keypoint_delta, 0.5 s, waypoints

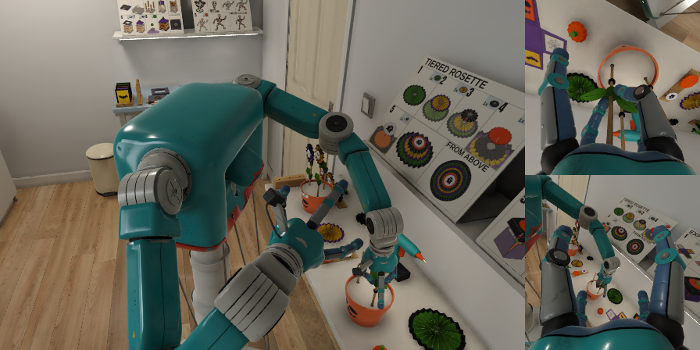R 99 376 481, 51 7 86, 79 37 -49, 126, tips 0 -73 123, 72 0 123, 0 72 123, -72 0 123. L 319 765 701, 11 99 7, -98 10 15, 11, tips 0 12 123, 76 0 122, 0 -13 123, -84 0 118. Base. Camera 953, 1 52 85, 100 -1 0

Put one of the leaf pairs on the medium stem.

R500500500 L500500500487501502514498498t500507500i508500495m500493500r494500496 B500500500
